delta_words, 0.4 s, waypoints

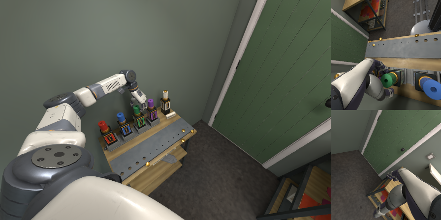R 587 374 -4, 0 100 0, 53 0 85, 96, tips 15 -12 123, 21 106 124, 4 106 125, -13 107 122, -28 104 102. L -192 536 577, -37 93 9, -89 -38 24, 48, tips 15 -16 124, 24 -78 126, 6 -78 125, -10 -40 66, -21 -39 59. Base. Head 32 44. Camera 765, 0 69 72, 100 0 0

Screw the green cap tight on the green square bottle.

R right 0 L left 2 away 1 ccw 54 open 1t500500500i500500500m500500500r500500500l500500500 B500500500
